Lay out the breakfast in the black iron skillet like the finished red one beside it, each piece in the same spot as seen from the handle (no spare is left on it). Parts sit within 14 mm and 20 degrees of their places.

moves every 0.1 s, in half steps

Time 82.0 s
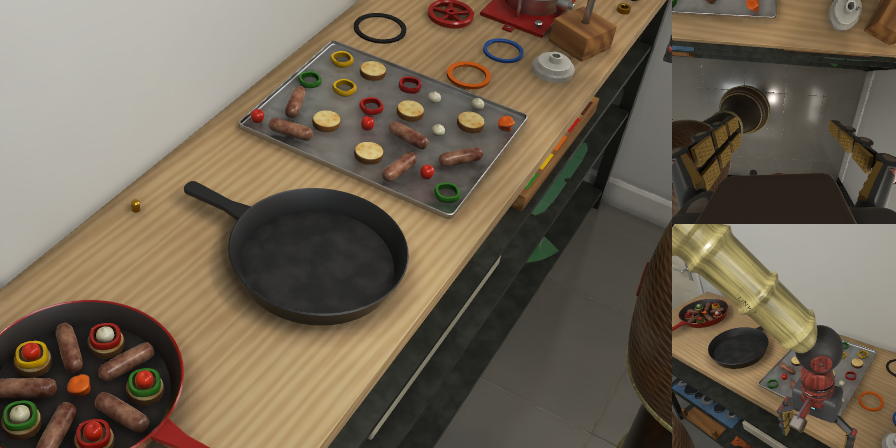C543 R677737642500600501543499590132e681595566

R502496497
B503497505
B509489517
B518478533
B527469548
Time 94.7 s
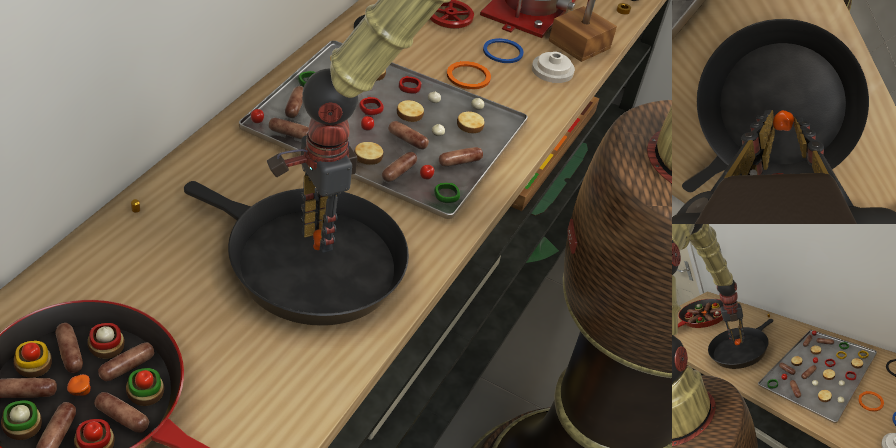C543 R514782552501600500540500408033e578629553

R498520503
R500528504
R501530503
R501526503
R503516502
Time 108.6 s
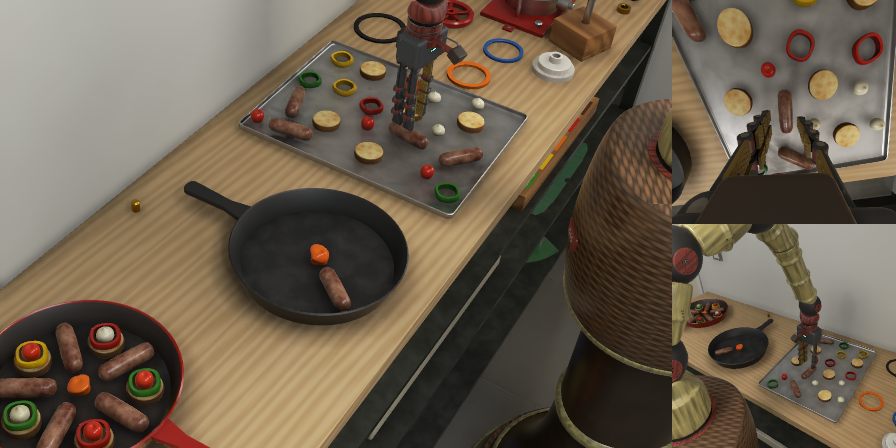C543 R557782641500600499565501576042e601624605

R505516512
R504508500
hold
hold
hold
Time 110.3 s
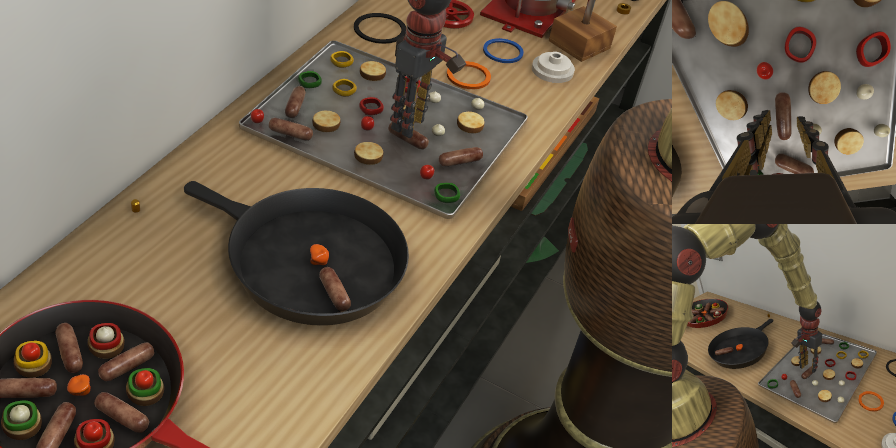C543 R557786641500600500564500577042e599628607

R500530496
R502526497
R503514499
R503506499500500500481
R501502498
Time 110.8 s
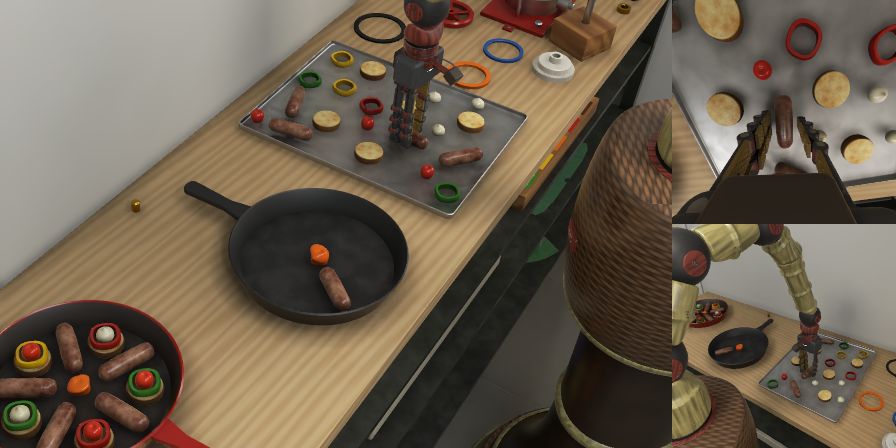C543 R557793641501600500564500577042e597632608

hold
R501498498
hold
hold
hold
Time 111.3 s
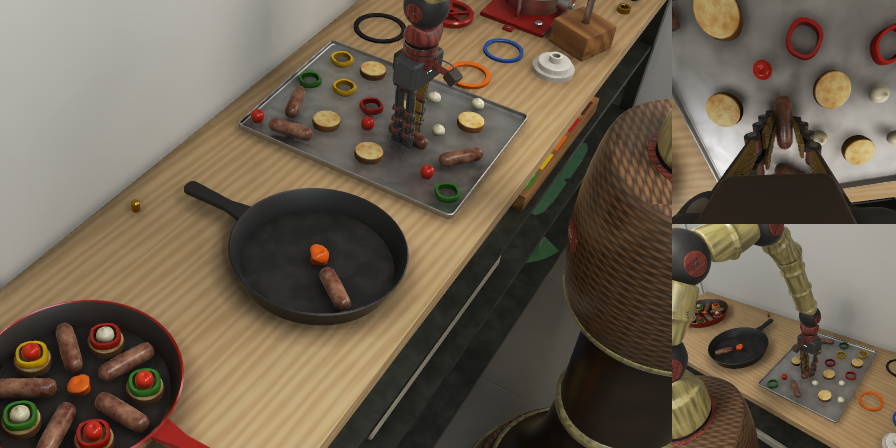C543 R557794641500600500564500577029e597633609

hold
hold
hold
R501484498
R502472497
R499452495
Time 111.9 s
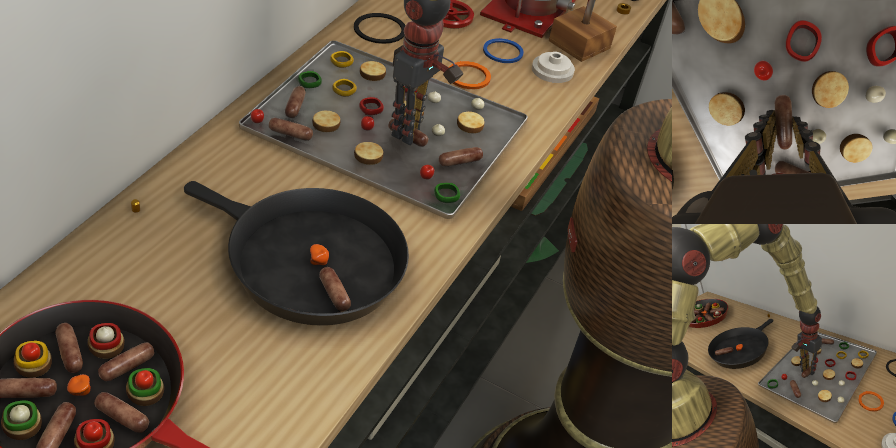C543 R556791641500600500564500577027e598631608

R497440486
R475438464500498500500
R456450437500496500500
R441466419500496500500
R436476413500496500500
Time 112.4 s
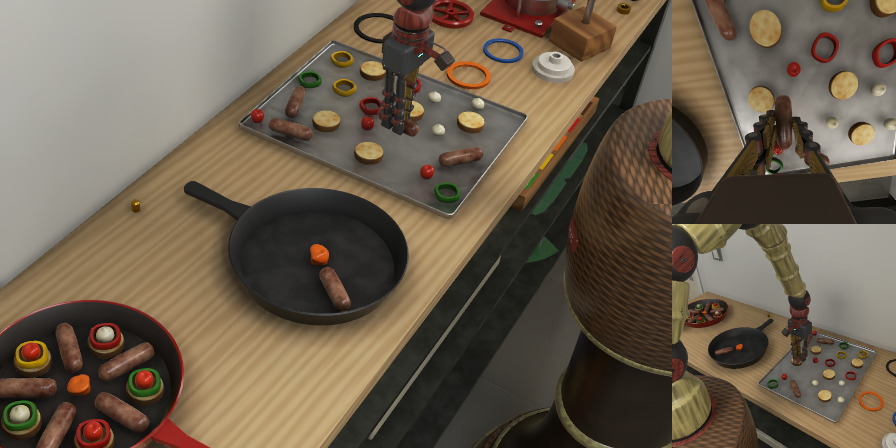C543 R548778629500600501562499578027e597622597

R436488413500496500500
R437492414499496502500
R438496412497496501500
R437496411497496501500
R434496412499496502500
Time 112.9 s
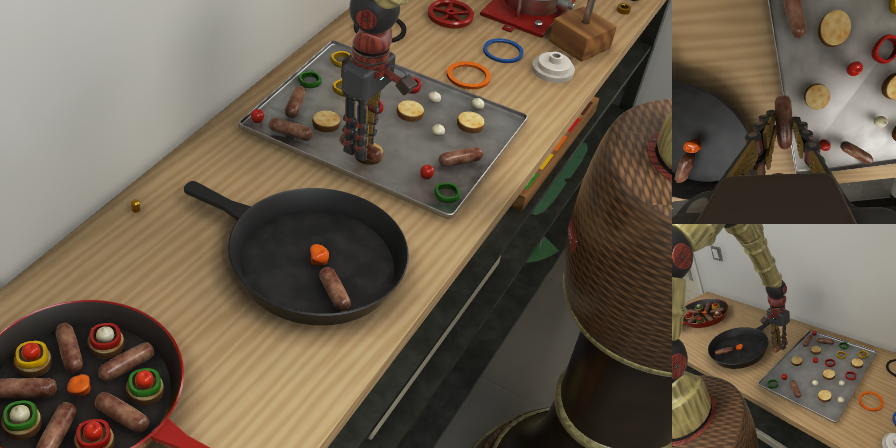C543 R531777608501600500560499580027e588623583

R437498411499494502500
R436498413
R437498411499496502500
R436498413499496502500
R437500414499496502500
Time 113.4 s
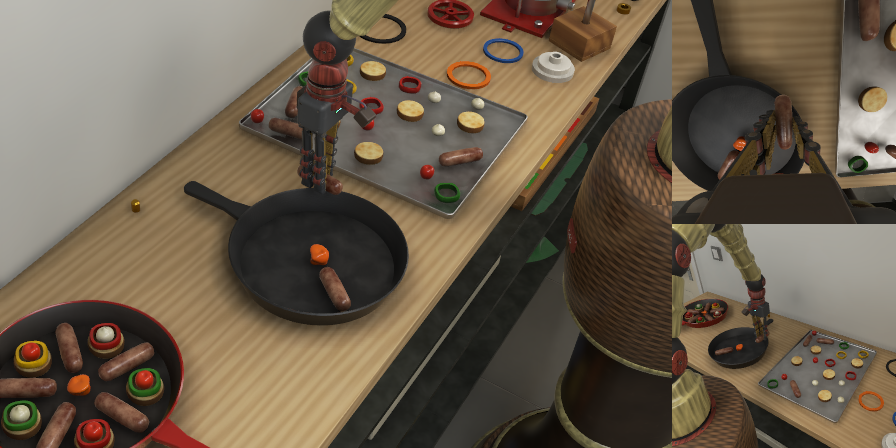C543 R513777584500600501556499583027e579628569

R440506420499496502500
R447510429499496502500
R458514445499496502500
R471516459
R484516476
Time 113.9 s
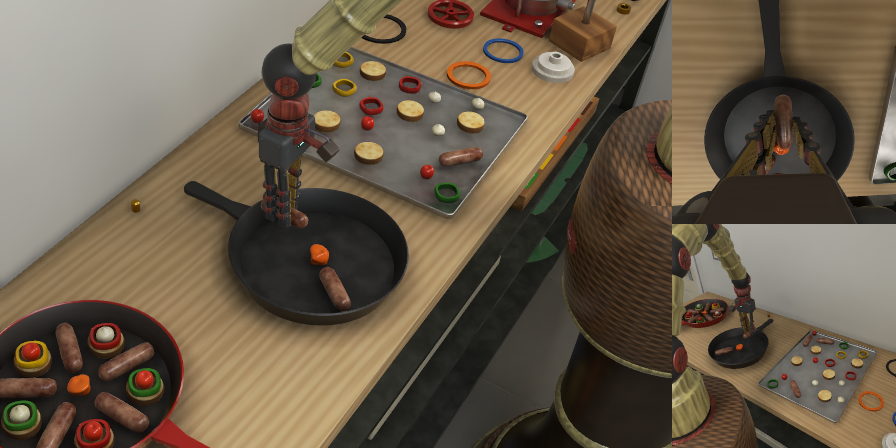C543 R498780565501600501553499585027e572636560

R493514491499498502500
R500508500
R502500501
hold
hold
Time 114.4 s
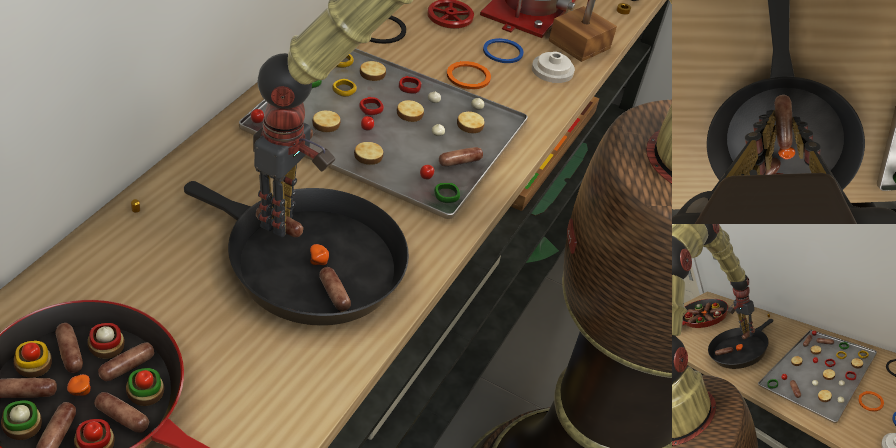C543 R497783563500600500553500585027e570638559

hold
hold
R502496504
R503496507
hold
hold
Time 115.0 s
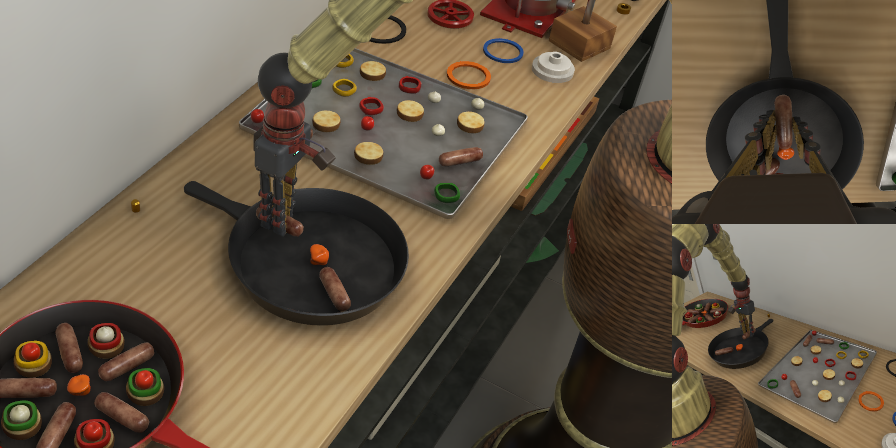C543 R497783563500600500552500585027e570638559

hold
R502502501
R501508503
R501518505
R501526505
R502530504
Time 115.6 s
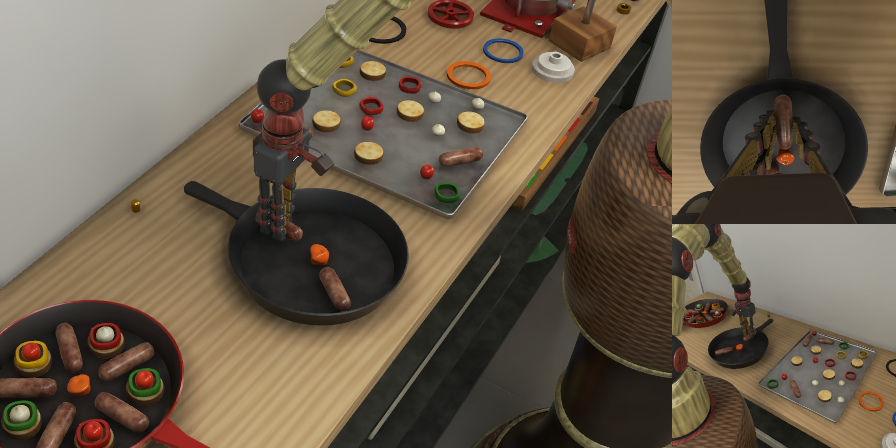C543 R496788564500600500552500585027e569642560

R501526503
R503518502
R503510502499500502510
hold
hold
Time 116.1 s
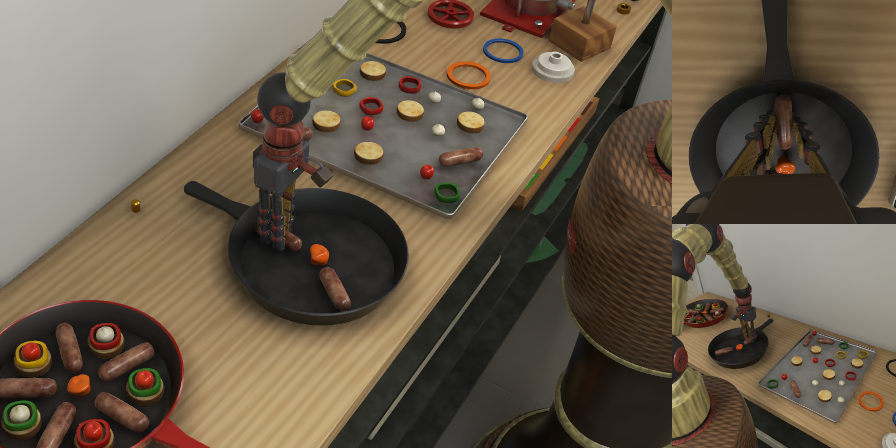C543 R496793564500600500552500585027e567645560

R502496501
hold
hold
R502494501
R502486501
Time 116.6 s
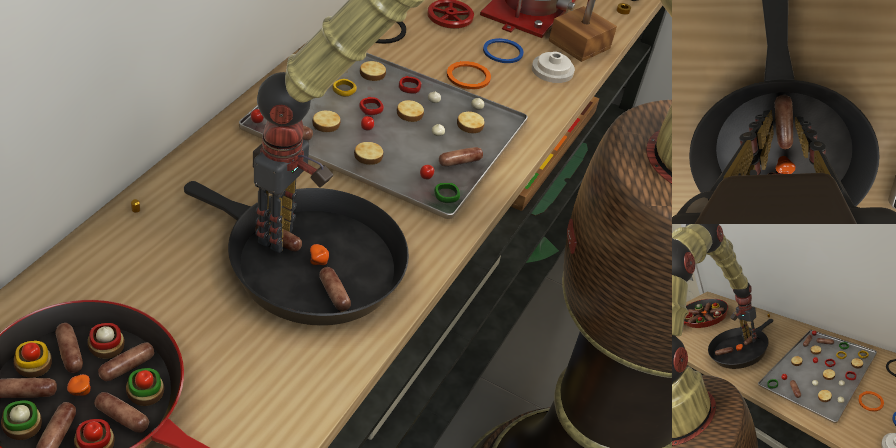C543 R496793564500600500553500585037e567645560

R503472502500500500505
R503452507
R502438515
R504442549500496500500
R505456585498492499500
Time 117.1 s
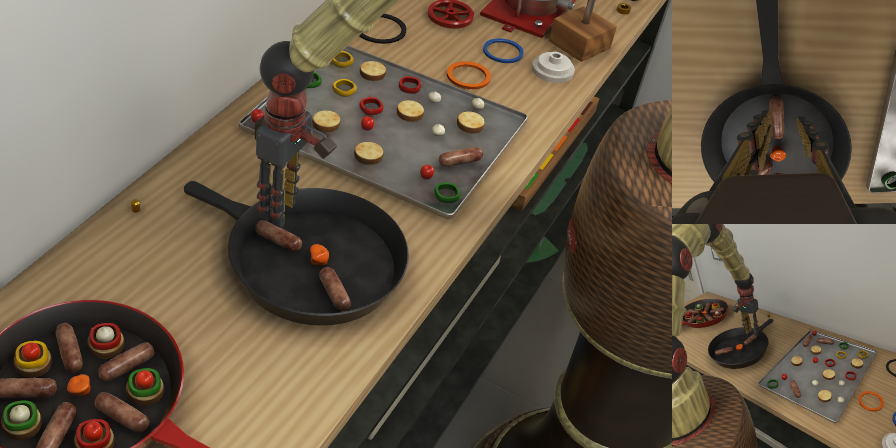C543 R497780571499600500551500586042e571637562

R504472607498492499500
R503484613500492500500
R504492611501492498500
R505494610501492498500
R505496610502492501500
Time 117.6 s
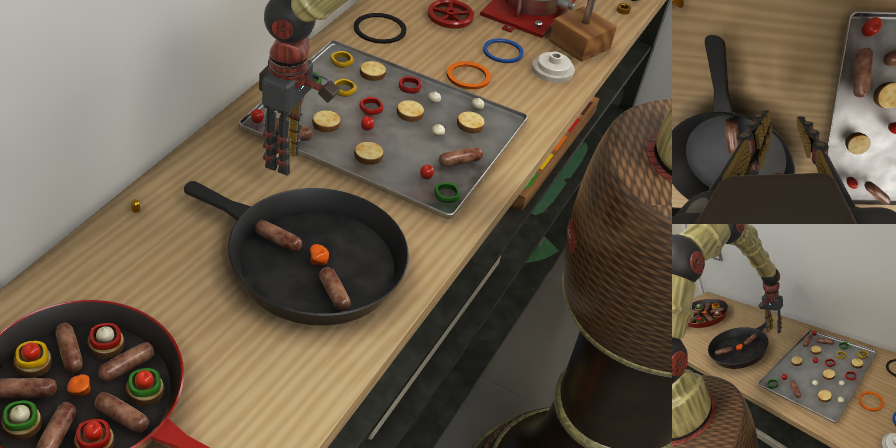C543 R497778601500600499544500590042e573637578

R506498611502492501500
R505498612502492501500
R505500610502492501500
R505506601502492501500
R504510591500492500500
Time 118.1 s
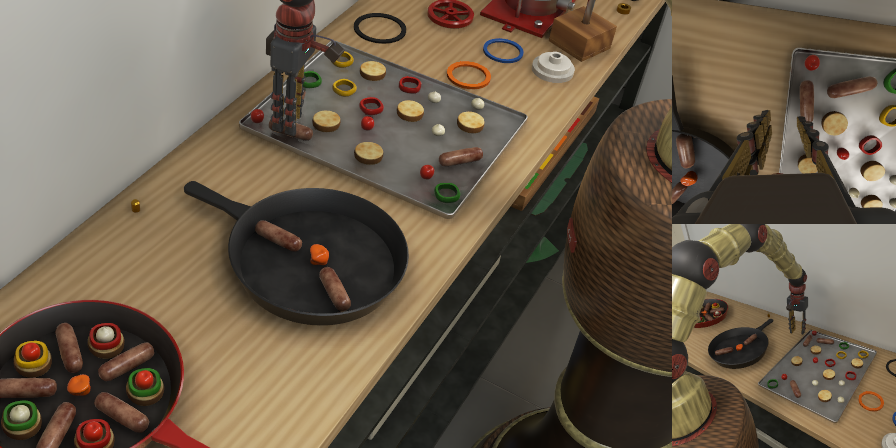C543 R499779627500600499538501593042e574644594

R504512572502494501500
R503516553502496501500
R501516529502496501500
R502514513
R503506502
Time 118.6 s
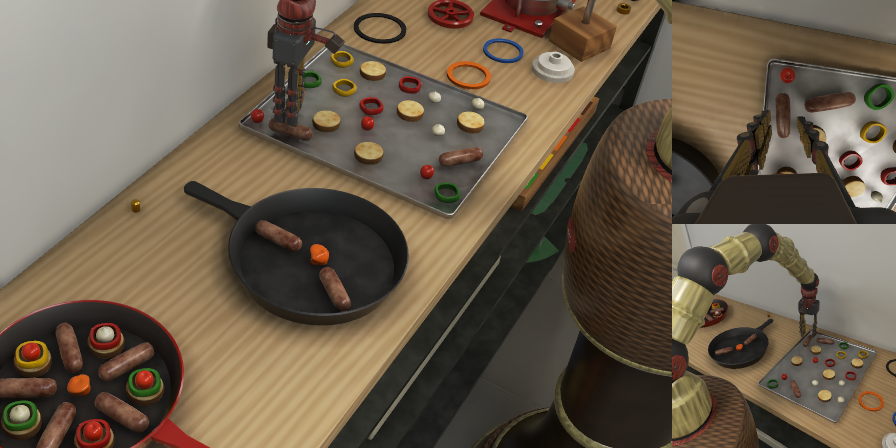C543 R499784641500600499534501594042e574651602

hold
hold
hold
hold
R502498497
R501496494
